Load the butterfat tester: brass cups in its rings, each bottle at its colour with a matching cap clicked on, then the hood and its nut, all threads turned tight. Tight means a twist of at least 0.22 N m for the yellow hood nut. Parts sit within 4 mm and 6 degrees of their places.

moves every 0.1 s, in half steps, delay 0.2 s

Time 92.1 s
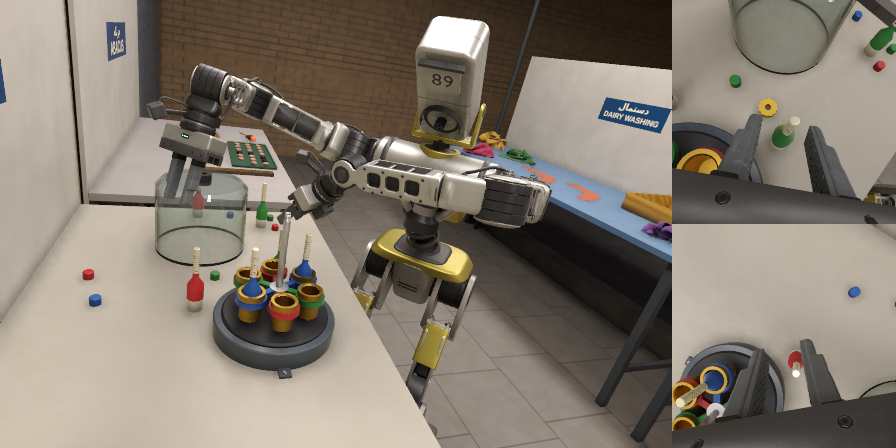C523 R438577431484594470412500547030e452539518 L485598478448572545566500575040e575552418

hold
hold
hold
L499512497
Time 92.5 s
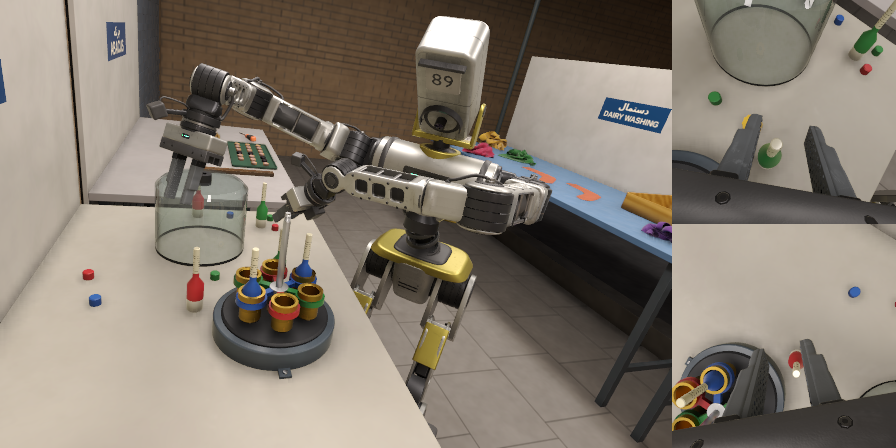C523 R438577431484594470412500547030e452539518 L483599483448570549569501573040e573554419

L499526497e497506501
L499538497
L501542498
L500540500
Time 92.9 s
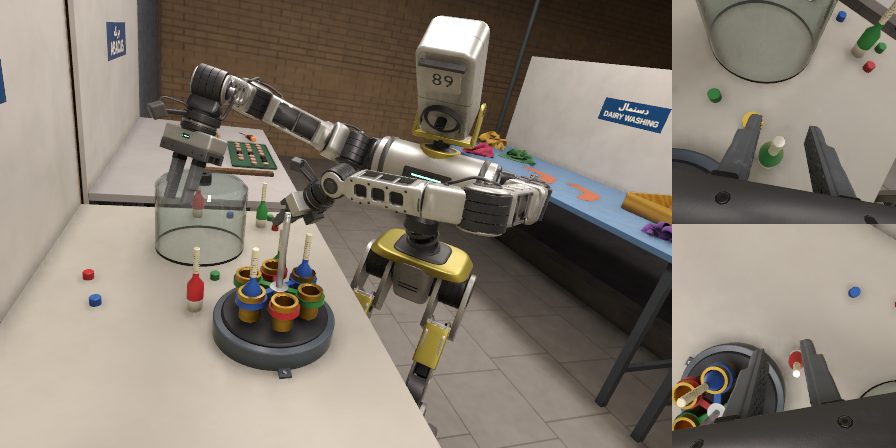C523 R438577431484594470412500547030e452539518 L483604482448570549569500573040e573555419

L500532500
L500522500
L500512500501500498460
hold
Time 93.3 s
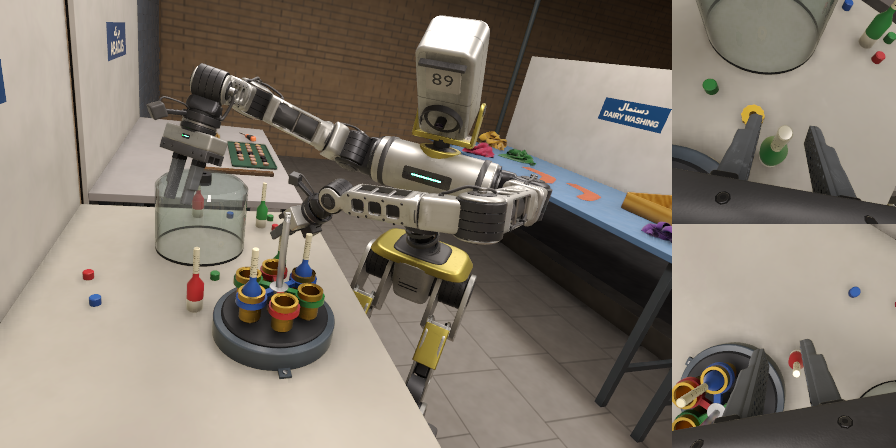C523 R438577431484594470412500547030e452539518 L483611482448570549569500573040e572559419

L500502500
hold
hold
L500486500
L501466498
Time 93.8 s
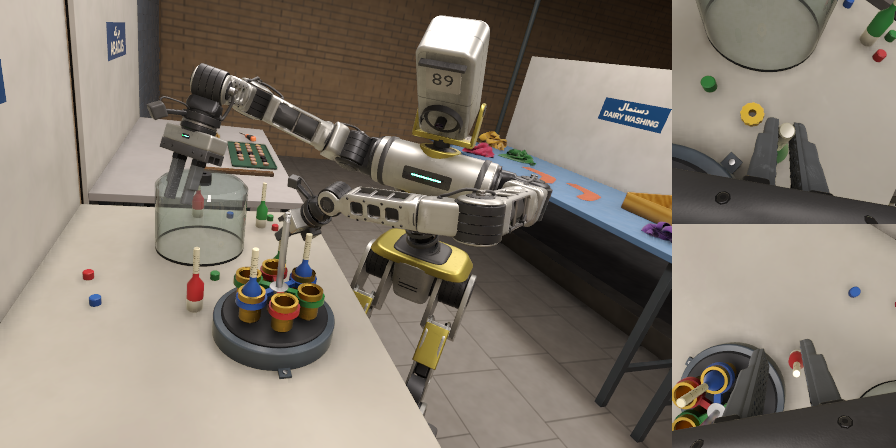C523 R438577431484594470412500547030e452539518 L483612482449571549569500573012e572560419

L508442493
L521426486
L537418474
L549422464
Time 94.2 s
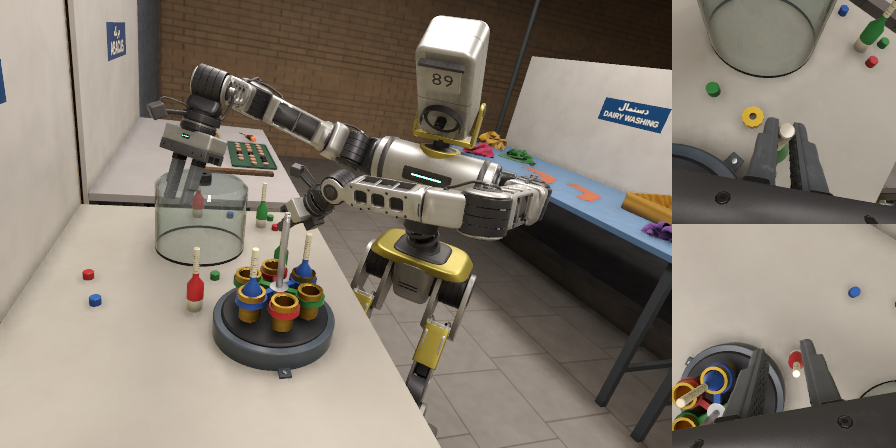C523 R438577431484594470412500547030e452539518 L485601481449571549569500573012e575554417

L557430457
L561436450
L561442443500502500500
L562448437500504500500
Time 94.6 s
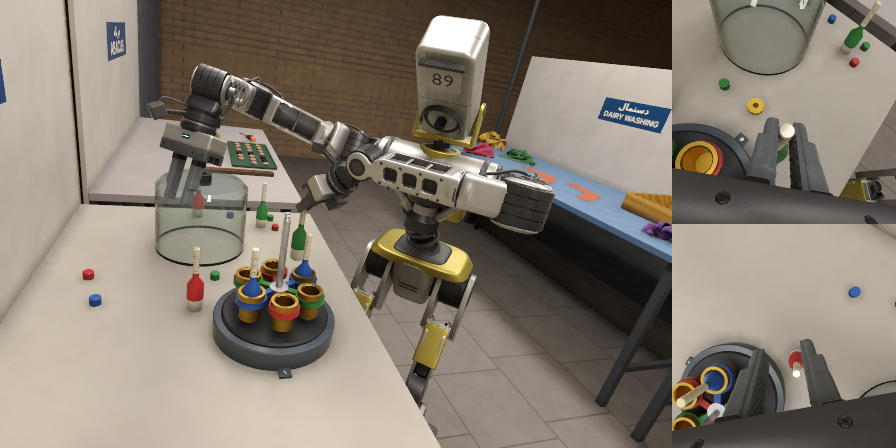C523 R438577431484594470412500547030e452539518 L497585471449571549569500573012e589547410

L557456430500506500500
L546466420500506500500
L527482409500506500500
L508496403e524518492
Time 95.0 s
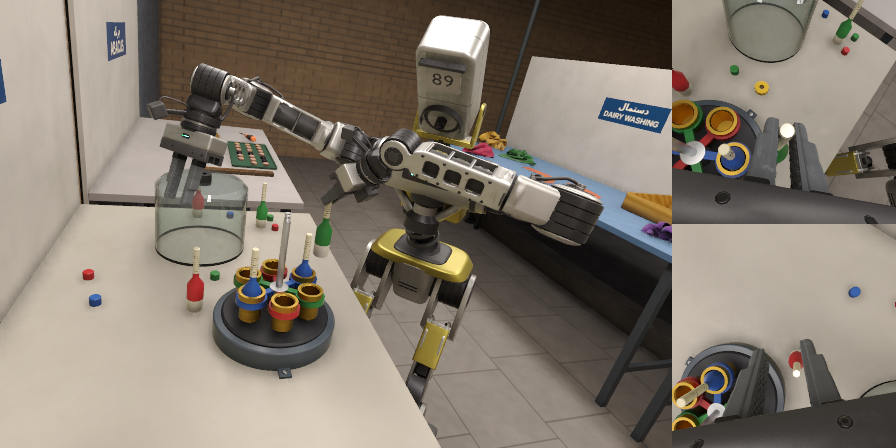C523 R438577431484594470412500547030e452539518 L509575456450571550571500571012e604548405

L484512410500498500500e499516497
L469522422500494500500e487518500
L470524443500494500500
L477518464500494500500
